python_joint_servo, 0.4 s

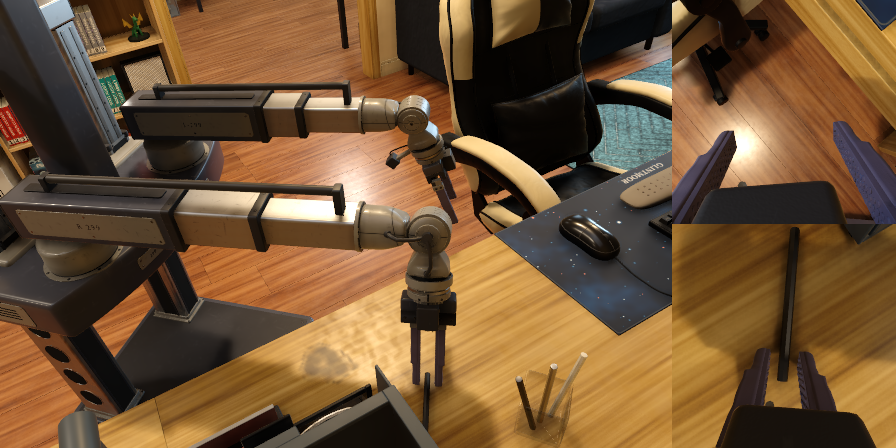R joints -5 121 129 -25 -89 87, 712 -218 17, 6 -42 -90, -99 -14 0, 22. L joints 5 63 97 0 -70 5, 689 227 8, 34 3 -94, 17 -99 3, 80. Torso joints 493. Camera 793 -670 721, -31 71 -64, 95 30 -12
right.servo_j([-0.081, 0.121, 0.129, -0.441, -1.547, 1.519])
right.gripper.move(0.022)
left.servo_j([0.089, 0.063, 0.097, -0.002, -1.224, 0.086])
left.gripper.move(0.080)
torso.move(0.493)

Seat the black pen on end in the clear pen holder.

right.servo_j([-0.074, 0.121, 0.129, -0.422, -1.546, 1.511])
right.gripper.move(0.000)
